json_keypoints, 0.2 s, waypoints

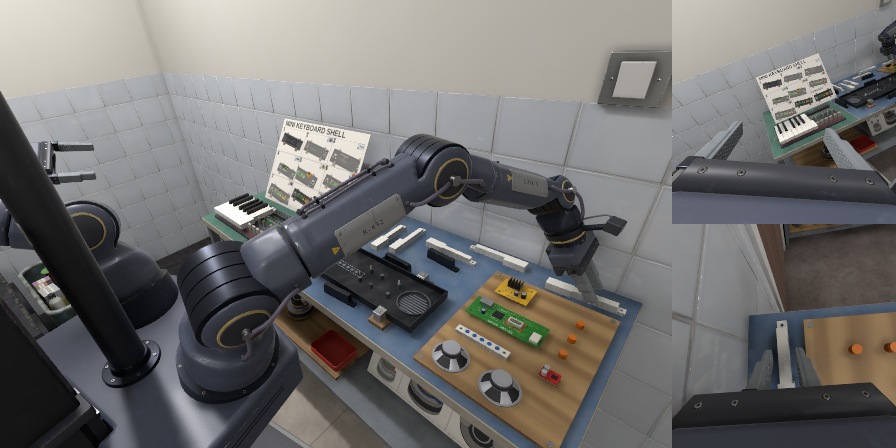R 569 -644 22, -4 -52 -85, -97 21 -9, 30. L 217 485 297, 87 -44 -22, -49 -78 -38, 110. Base. Camera -138 -533 546, 70 51 -51, 54 -84 -10
{"right": {"points": [573.3, -581.5, 124.2, 593.1, -649.1, 23.9, 544.4, -638.4, 19.5]}, "left": {"points": [112.2, 538.4, 322.9, 184.7, 434.4, 272.3, 248.7, 536.4, 321.4]}, "base": [0.0, 0.0, 0.000]}

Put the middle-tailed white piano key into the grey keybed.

{"right": {"points": [573.5, -582.5, 118.1, 593.2, -650.1, 17.8, 544.4, -639.9, 13.7]}, "left": {"points": [111.6, 539.0, 322.6, 184.2, 435.0, 272.2, 248.1, 537.0, 321.3]}, "base": [0.4, 0.9, 0.000]}
